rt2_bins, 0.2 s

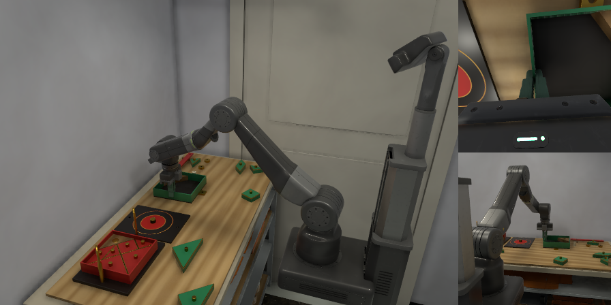R 692 -152 44, 0 0 -100, 2 -100 0, 4. Base. Camera 19 1073 896, 29 -85 -43, -95 -32 0

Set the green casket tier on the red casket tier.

0 128 129 128 128 128 128 254 128 128 128
